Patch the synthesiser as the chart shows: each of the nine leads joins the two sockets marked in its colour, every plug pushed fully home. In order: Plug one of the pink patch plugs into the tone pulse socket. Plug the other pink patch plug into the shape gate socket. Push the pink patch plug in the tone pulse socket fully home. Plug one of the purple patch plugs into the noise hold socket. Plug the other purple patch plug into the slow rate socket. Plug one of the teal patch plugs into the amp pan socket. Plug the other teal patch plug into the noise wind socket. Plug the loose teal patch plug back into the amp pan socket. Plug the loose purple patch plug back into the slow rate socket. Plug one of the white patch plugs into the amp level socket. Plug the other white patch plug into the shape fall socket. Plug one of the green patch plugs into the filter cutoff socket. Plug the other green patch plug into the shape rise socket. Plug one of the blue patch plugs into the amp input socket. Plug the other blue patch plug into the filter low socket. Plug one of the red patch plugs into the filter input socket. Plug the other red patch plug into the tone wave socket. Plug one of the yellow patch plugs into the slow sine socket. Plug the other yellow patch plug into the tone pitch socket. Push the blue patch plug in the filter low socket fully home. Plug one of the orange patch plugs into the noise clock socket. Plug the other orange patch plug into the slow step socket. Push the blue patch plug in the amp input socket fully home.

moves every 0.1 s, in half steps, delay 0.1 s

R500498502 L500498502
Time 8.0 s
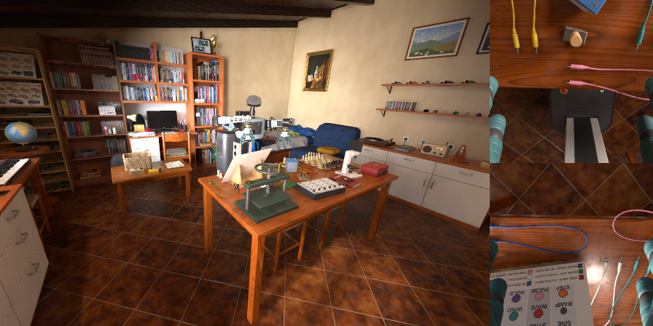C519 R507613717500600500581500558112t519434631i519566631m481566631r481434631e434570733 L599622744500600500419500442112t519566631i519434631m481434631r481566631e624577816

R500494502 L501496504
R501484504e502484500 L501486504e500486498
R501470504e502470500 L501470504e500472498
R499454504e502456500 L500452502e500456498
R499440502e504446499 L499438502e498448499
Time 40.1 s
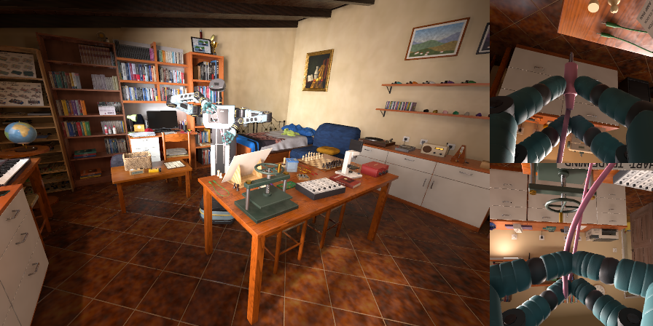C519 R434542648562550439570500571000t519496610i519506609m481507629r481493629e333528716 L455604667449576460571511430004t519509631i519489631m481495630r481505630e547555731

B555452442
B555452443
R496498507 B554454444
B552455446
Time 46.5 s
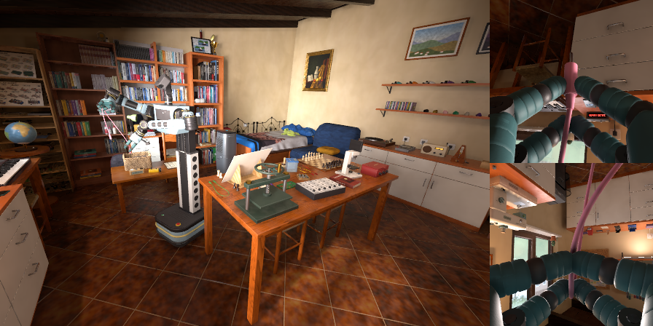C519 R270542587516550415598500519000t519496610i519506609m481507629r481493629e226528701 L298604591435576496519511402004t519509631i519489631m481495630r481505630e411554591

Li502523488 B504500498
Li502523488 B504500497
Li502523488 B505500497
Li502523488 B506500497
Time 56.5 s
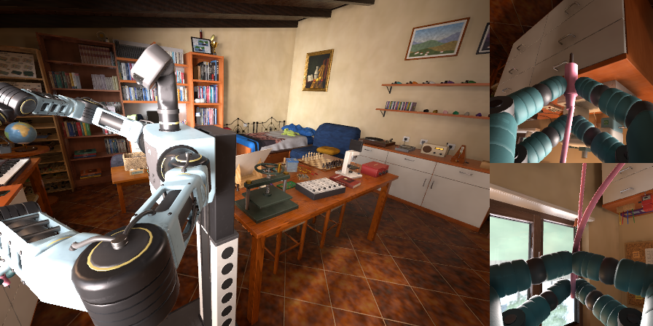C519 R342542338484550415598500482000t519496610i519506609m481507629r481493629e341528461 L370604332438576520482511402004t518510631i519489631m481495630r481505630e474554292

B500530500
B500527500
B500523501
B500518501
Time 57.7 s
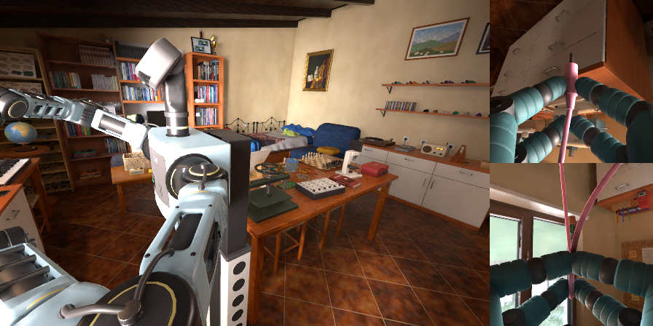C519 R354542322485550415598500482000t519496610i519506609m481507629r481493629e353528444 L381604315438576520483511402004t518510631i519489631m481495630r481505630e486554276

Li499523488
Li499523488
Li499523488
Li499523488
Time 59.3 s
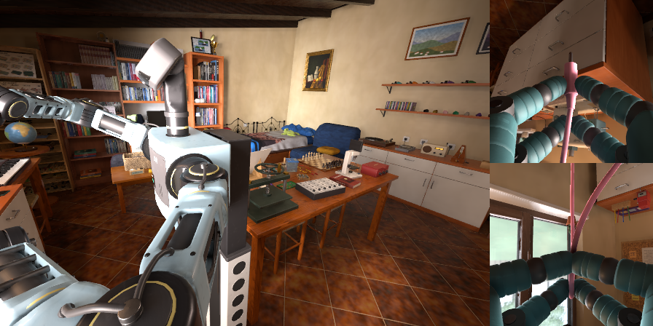C519 R354542322485550415598500482000t519496610i519506609m481507629r481493629e353528444 L381604315438576520483511402004t519510631i519489631m481495630r481505630e486554276

B478525478
B471534471
B465541465
B461546461
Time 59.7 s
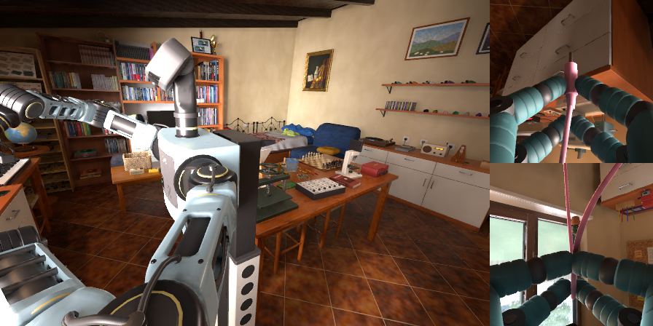C519 R360542326480550416597500477000t519496610i519506609m481507629r481493629e368528447 L388604318439576523477511403004t519510631i519489631m481495630r481505630e491554271

B459548459
B459548458
B461545461
B465540465
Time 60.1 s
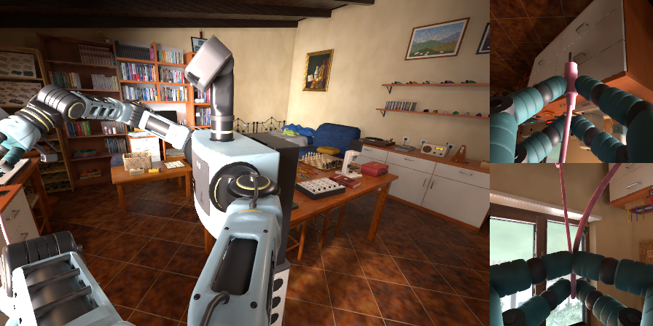C519 R378542331470550419594500465000t519496610i519506609m481507629r481493629e399528451 L404604320442576530465511407004t519510631i519489631m481495630r481505630e500554262

B472532472
B479523479
B488513488
B494505494
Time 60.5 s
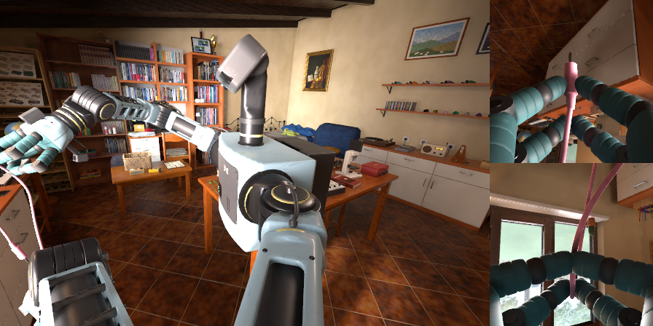C519 R391541333463550422590501457000t519496610i519506609m481507629r481493629e421528452 L416603320445576535458511410004t519510631i519489631m481495630r481505630e505555255

B491500492
B481498484
B470498474
B459499465
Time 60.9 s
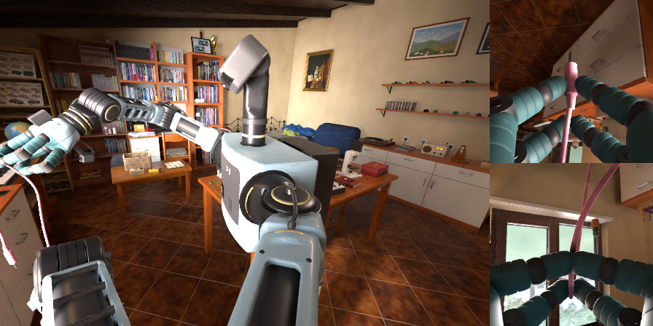C519 R391543338461550423589500454000t519496610i519506609m481507629r481493629e429528456 L416605324447576537455512412004t519510631i519489631m481495630r481505630e507554256

B450499457
B443499451
B438499446
B434500442
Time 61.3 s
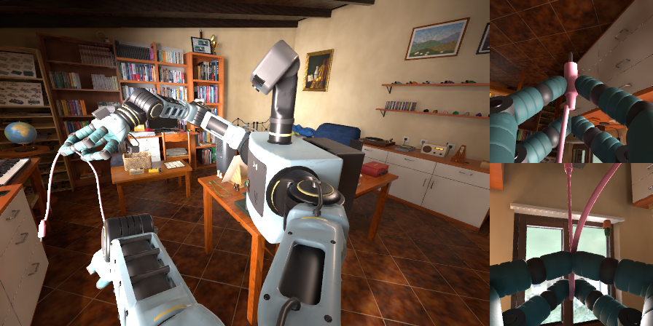C519 R409541361451550428583500444000t519496610i519506609m481507629r481493629e457528473 L432603344451576543444511418004t519510631i519489631m481495630r481505630e511554265

B432500440
B431499441
B433499443
B438499446
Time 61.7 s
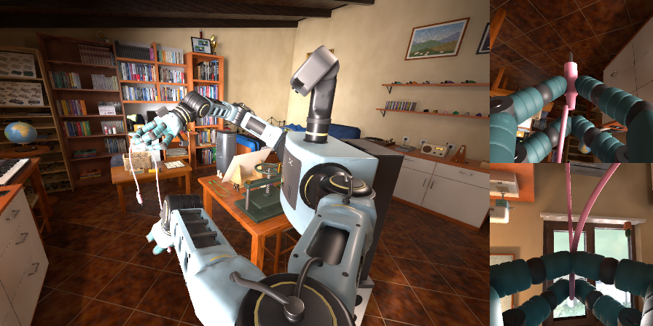C519 R434542390440550438572500431000t519496610i519506609m481507629r481493629e501528491 L453604369459576551431511428004t519510631i519489631m481495630r481505630e518554277

B444499451
B451499457
B459499465
B469499473
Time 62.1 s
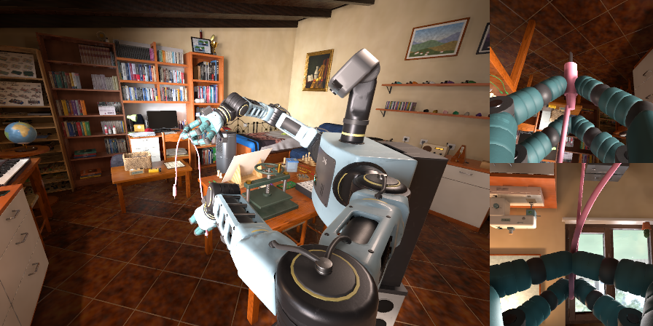C519 R459542410431550447561500421000t519496610i519506609m481507629r481493629e540528500 L475604387467576556421511439004t519510631i519489631m481495630r481505630e525555287

B480499483
B491500492
B496498497
B493493497
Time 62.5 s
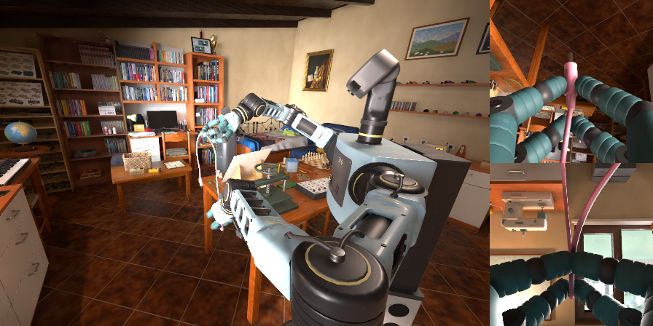C519 R470541417428550451556500417000t519496610i519506609m481507629r481493629e556528502 L485603392470576558418511444004t519510631i519489631m481495630r481505630e529555290

B486487495
B479481492
B472476490
B467471487
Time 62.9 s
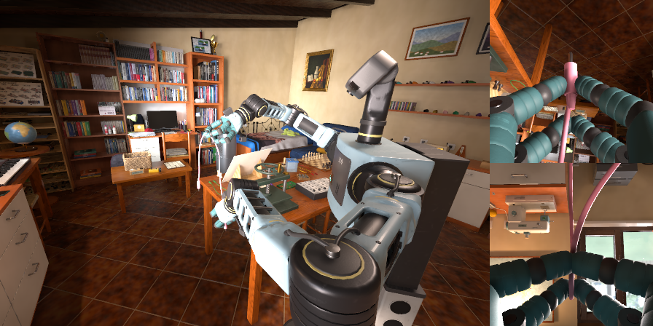C519 R474542422428550452555500417000t519496610i519506609m481507629r481493629e564528507 L489604397472576559417512445004t519510631i519489631m481495630r481505630e534554295

B462467485
B458463483
B454460482
B451457481
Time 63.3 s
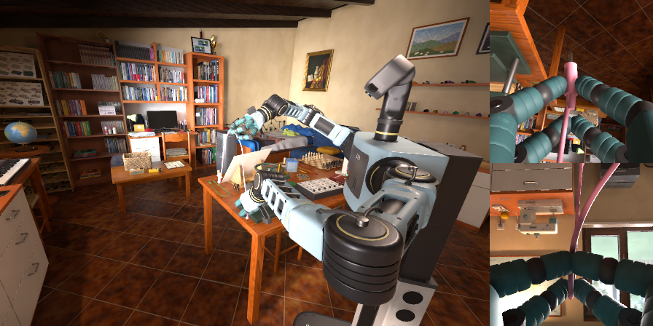C519 R495542438426550455552500414000t519496610i519506609m481507629r481493629e587528519 L508604413474576560415511449004t519510631i519489631m481495630r481505630e548554308

B448454480
B446453479
B445453479
B445453479
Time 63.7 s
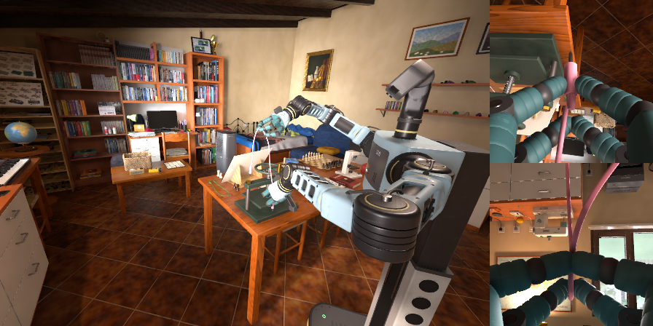C519 R523542459423550460546500411000t519496610i519506609m481507629r481493629e619528534 L535604433477576561412511454004t519510631i519489631m481495630r481505630e568554326

B446453479
B448455479
Li501522488 B450457480
B453459482
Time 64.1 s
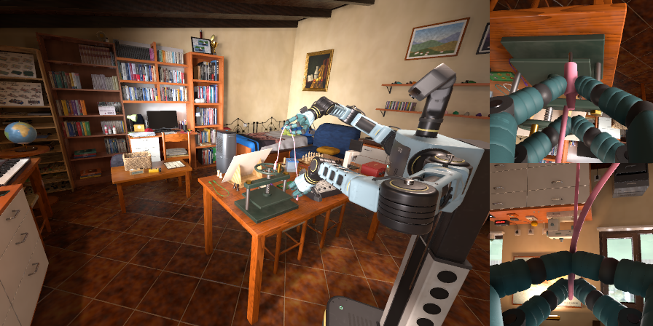C519 R554542479421550465541500409000t519496610i519506609m481507629r481493629e654528548 L564604452481576562409511459004t519510631i519489631m481495630r481505630e590554343

B457462483
B461466485
B466471487
B472475489
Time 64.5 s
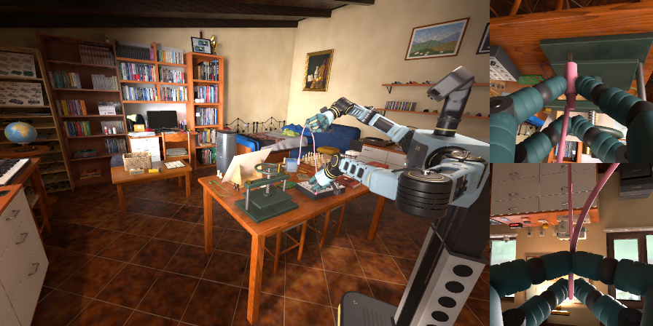C519 R580542494419550469536500407000t519496610i519506609m481507629r481493629e683528558 L589604467484576563407511464005t519510631i519489631m481495630r481505630e609555357

Lt499487494i501522489 B478480491
Li501522489 B484486494
Li501522488 B491492496
Li501522488
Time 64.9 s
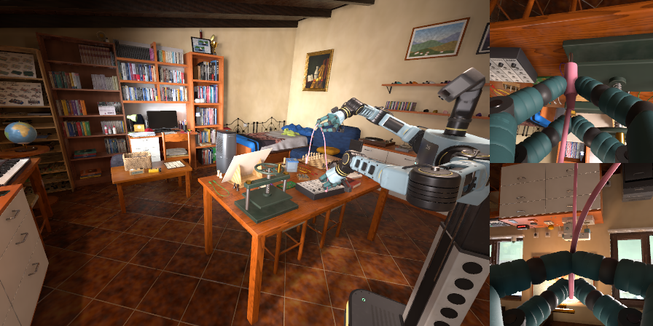C519 R594542502418550471534500406000t519496610i519506609m481507629r481493629e699528562 L602604474486576563406511466005t518510631i519489631m481495630r481505630e619555363

Li501522488
Li501522489
hold
hold
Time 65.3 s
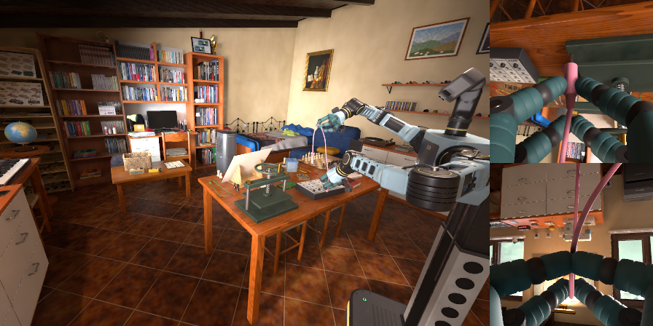C519 R594542502418550471533500406000t519496610i519506609m481507629r481493629e701528562 L603604474487576564406511467005t518510631i519489631m481495630r481505630e620555364

hold
hold
hold
hold
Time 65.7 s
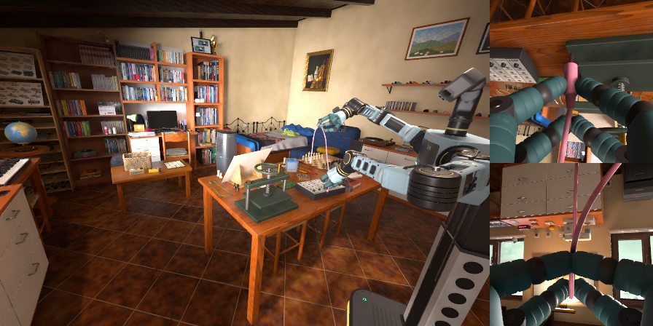C519 R595542502418550471533500406000t519496610i519506609m481507629r481493629e701528562 L603604474486576564406511467005t518510631i519489631m481495630r481505630e620554364

hold
hold
hold
hold
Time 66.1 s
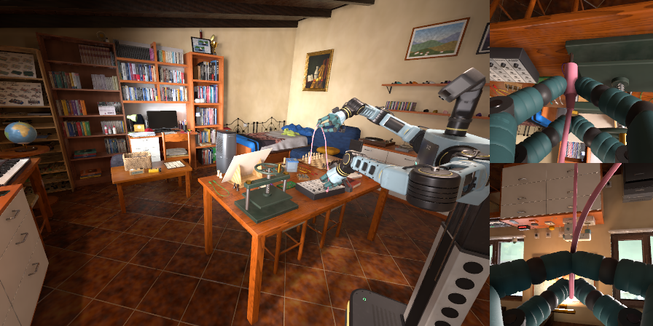C519 R595542502418550471533500406000t519496610i519506609m481507629r481493629e701528562 L603604474486576564406511467005t518510631i519489631m481495630r481505630e620554364

B500498497
B500490485
B500478468
B499467451
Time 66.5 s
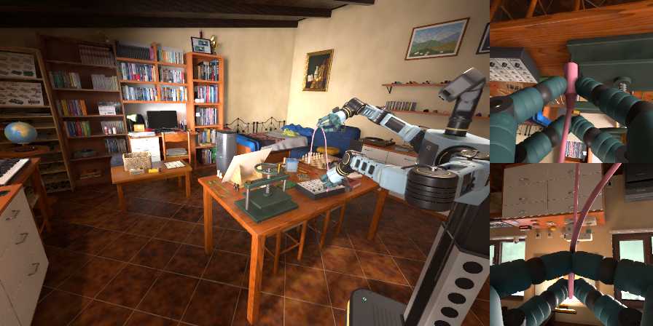C519 R596542504418550473532501405000t519496610i519506609m481507629r481493629e703528564 L604604477488576564406511468005t518510631i519489631m481495630r481505630e619554367

B498460441
B498458438
B498461444
B499470456
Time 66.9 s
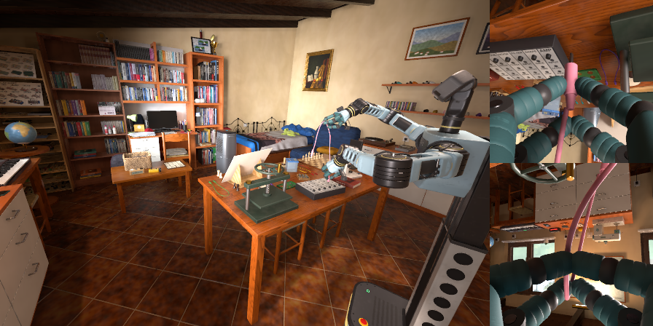C519 R616542539414550486516500401000t519496610i519506609m481507629r481493629e731528579 L619604511498576565402511484005t518510631i519489631m481495630r481505630e616554398

B499482474
B502493489
B509496492
B520493486
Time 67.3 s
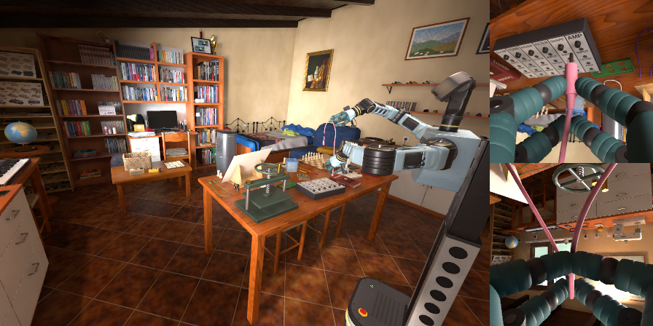C519 R630541555413550494507500400000t519496610i519506609m481507629r481493629e746528585 L630603527503576565401511493005t518510631i519489631m481495630r481505630e616555414

B530488477
B539483469
B546479464
B550478461
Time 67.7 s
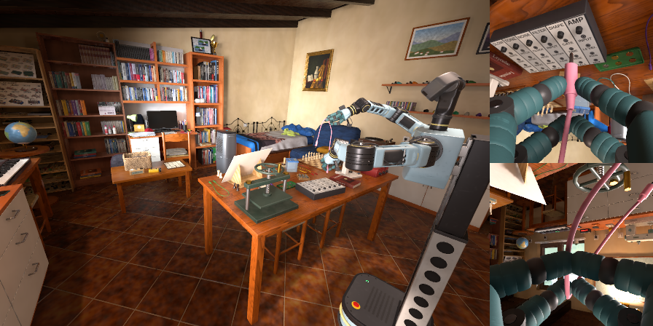C519 R628542571413550500501501400000t519496610i519506609m481507629r481493629e748528596 L627604543508576565401511499005t518510631i519489631m481495630r481505630e608555434

B551478460
B550478461
B546480465
B539483470
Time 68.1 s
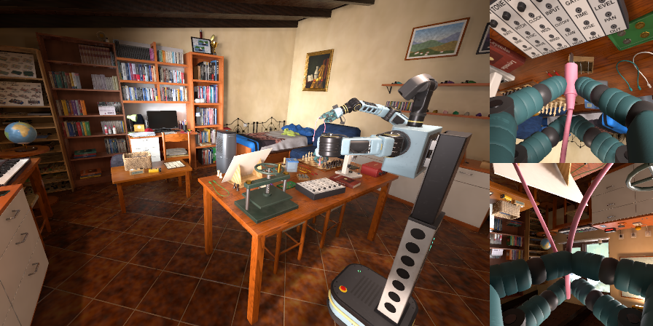C519 R632542605414550509489500401000t519496610i519506609m481507629r481493629e754528614 L627604577515576563401511510005t518510631i519489631m481495630r481505630e595554470

B530487476
B520491484
B509496493
hold
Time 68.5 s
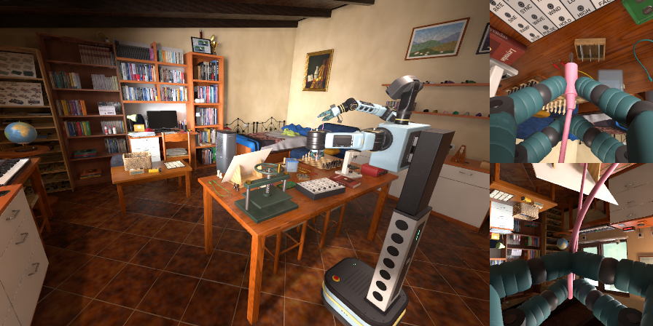C519 R637542627415550515482500402000t519496610i519506609m481507629r481493629e759528626 L630604599520576562402511518005t518510631i519489631m481495630r481505630e590554493

hold
hold
hold
hold
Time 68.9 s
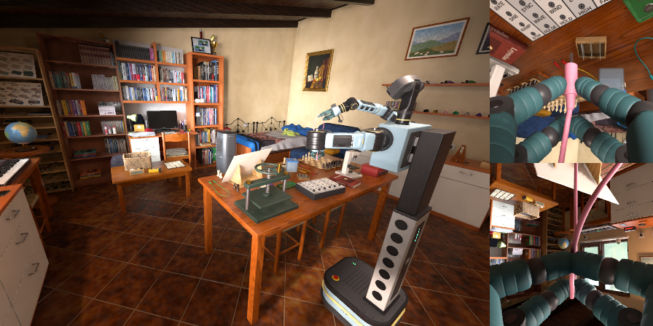C519 R637541625415550516482501402000t519496610i519506609m481507629r481493629e758528626 L630603598520576562402511518005t518510631i519489631m481495630r481505630e590554494

hold
hold
hold
hold
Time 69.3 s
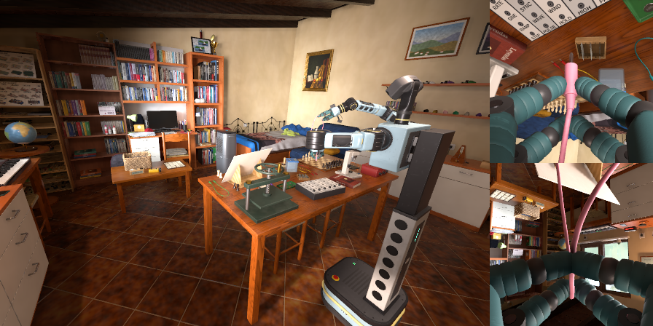C519 R636542626415550516482500402000t519496610i519506609m481507629r481493629e758528626 L630604599520576562402511518005t518510631i519489631m481495630r481505630e590554494

hold
hold
hold
hold
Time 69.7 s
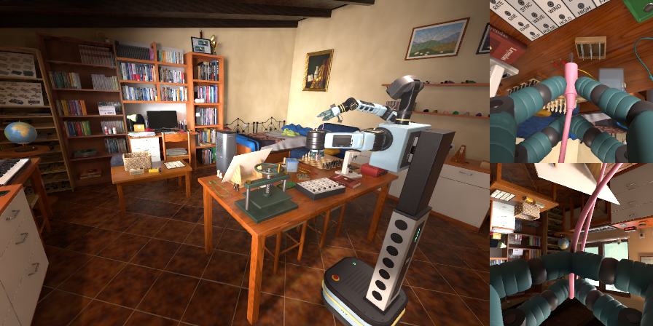C519 R636542626415550516482500402000t519496610i519506609m481507629r481493629e758528626 L630604598520576562402511518005t518510631i519489631m481495630r481505630e590554494

hold
hold
hold
hold
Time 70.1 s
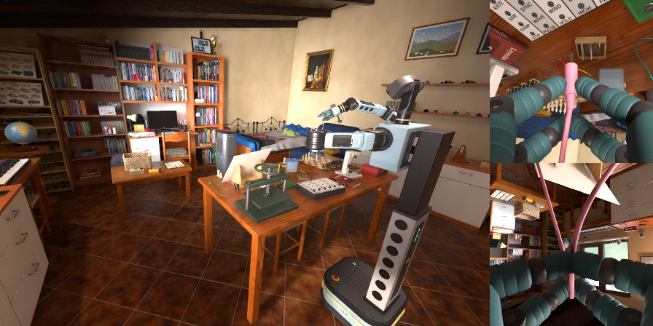C519 R636542626415550516482500402000t519496610i519506609m481507629r481493629e758528626 L630604598520576562402511518005t518510631i519489631m481495630r481505630e590554494

hold
hold
hold
hold
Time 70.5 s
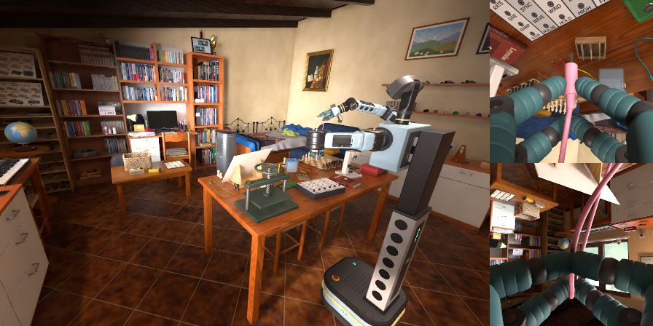C519 R636542626415550516482500402000t519496610i519506609m481507629r481493629e758528626 L630604598520576562402511518005t518510631i519489631m481495630r481505630e590554494

Lt501486494i499522489
Li499522489
R510506500 L519508518i499522489
R523518503 L542524548499498502500i499522488
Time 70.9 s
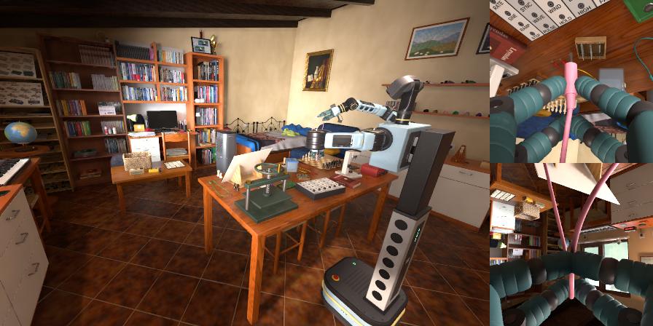C519 R636542626415550516482500402000t519496610i519506609m481507629r481493629e758528626 L630604598520576562402511518004t519510631i519489631m481495630r481505630e590554494

R534530506 L565538575499496504500t500487494i499522488
R542536511 L577546591499496506500t500485493i499524487m500518490r500482490
R544536510 L582548596499496506500t500482491i499528483m500522486r500478486e536528633
R543536508 L584548595499496506500t500480489i499532480m500526483r500474483e545528627
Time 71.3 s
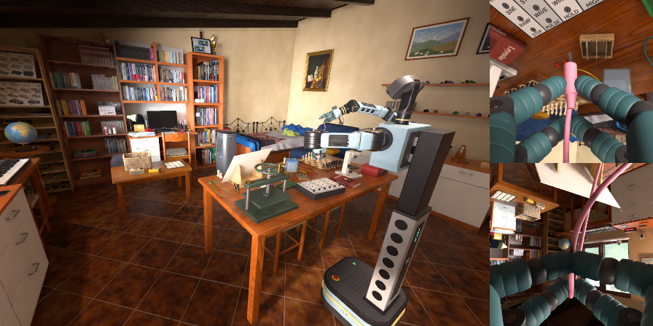C519 R641546627415550516482500402000t519496610i519506609m481507629r481493629e763530627 L638609609518577561402510516004t519510631i519489631m481495630r481505630e591557509

R540536505 L581548592501494506500t500477488i499535477m500529480r500471480e556528622
R540536505 L581548590501494504500t499475486i499538473m500532476r500468476e567528618
R534542504 L570552580501494504500t499473483i499541469m500535472r500465472
R528552504 L556558563
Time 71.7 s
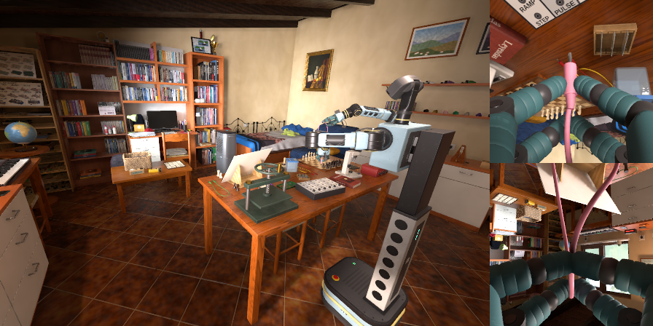C519 R647552629415550516482500402000t519496610i519506609m481507629r481493629e770534627 L651618625514578561401507514003t519509631i519489631m481495630r481505629e600562530

R517564502 L536568539r500466472
R508572498 L518576516i500534473
R501580496 L507582503t500478486
R499582494 L501584498t500501503i500501502m500502502r500499502e520542506
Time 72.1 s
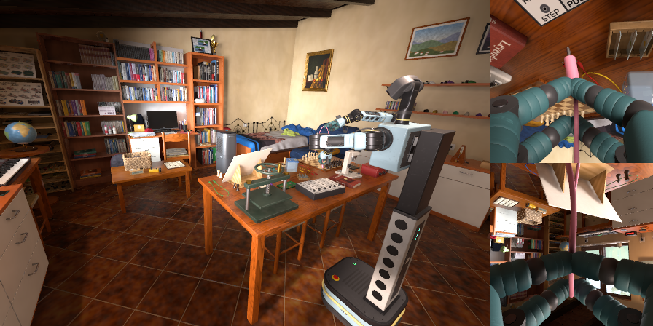C519 R651562630415550516482500402000t519496610i519506609m481507629r481493629e774539627 L658628634512578561401506512000t518504628i519495629m481495629r481505629e608568539

R499574496e497526505 L499576496
R501562496e495518503 L499562496500500502500t500499502i500502501m500503501r500498501
R501540496e497512503 L499540496t500492497i500513494m500513494r500487494
L501522496t500481489i500529482m500529481r500471481
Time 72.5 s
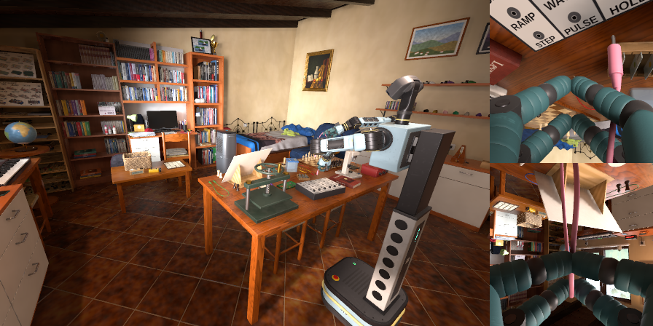C519 R651575630415550516482500402000t519496610i519506609m481507629r481493629e774544628 L659641634512578562401505512000t518506632i519493632m481494632r481507632e611575540

Lt500473481i500540468m500540467r500460467
Lt500473481i500540467m500540466r500460467
hold
hold
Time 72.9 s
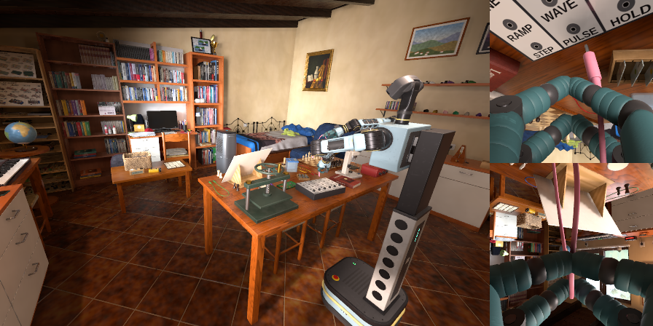C519 R651578630415550516482500402000t519496610i519506609m481507629r481493629e774545628 L659644634511578562401505512000t518503630i519494631m481496631r481505631e612576540

hold
hold
Lt501475483i500539468m500539467r500461468
Lt501486490i500527480m500527480r500473480
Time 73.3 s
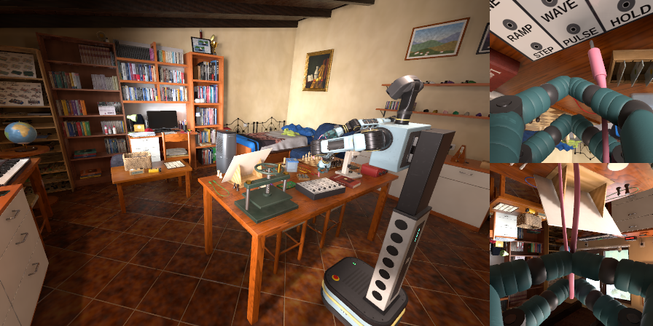C519 R651578630415550516482500402000t519496610i519506609m481507629r481493629e774545628 L659644634511578561401505512000t518503630i519494631m481496631r481505631e612576540

Lt500510499i500499496m500498496r500502496
Lt500524501i500477500m500475500r500524500
Lt500524502i500473501m500473500r500526501
Lt500519502m500477501
